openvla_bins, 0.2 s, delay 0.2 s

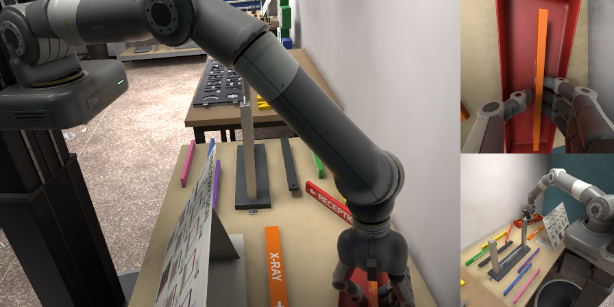R 269 277 673, 20 87 44, 93 -3 -37, 15, tips 0 -20 175, 30 18 178, 0 18 178, -30 18 177. Base. Camera 623, -9 -87 -48

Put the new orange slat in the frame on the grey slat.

98 106 143 131 111 137 10 128 129 129 128 127 128 128 127 128 128 127 128 128 128 128
